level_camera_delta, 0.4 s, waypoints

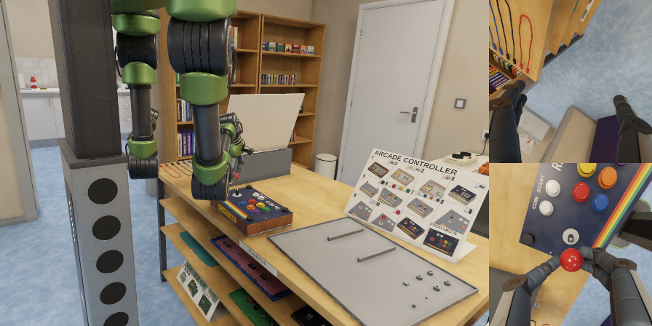R -23 422 1205, 0 100 0, -48 0 -88, 25, tips 0 -21 145, 12 21 146, -12 21 146. L -484 425 1406, -17 83 53, -50 39 -78, 126, tips 0 75 145, 12 -74 147, -12 -74 147. Base. Camera 1366, 1 29 96, 100 -4 0

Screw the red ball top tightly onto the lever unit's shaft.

R508513495500500500485t500510497i500491497m500491497 L500500500500500500500 B500500500
